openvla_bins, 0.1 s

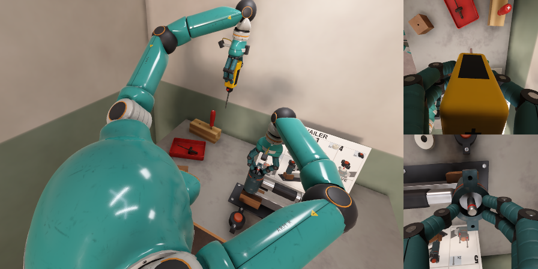R 226 130 756, -14 77 62, -87 -40 30, 30, tips 0 -24 145, 12 23 146, -12 23 147. L 127 -236 801, -10 79 61, 55 -47 69, 36, tips 0 28 145, 12 -25 146, -12 -25 146. Base. Camera 754, 8 -79 -61

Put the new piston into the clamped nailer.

129 123 123 128 128 128 122 128 121 128 128 135 128 128 134 128 128 128 128 128 128 128 42 128 128 128 128 128 128 128 128 128 128 128 128
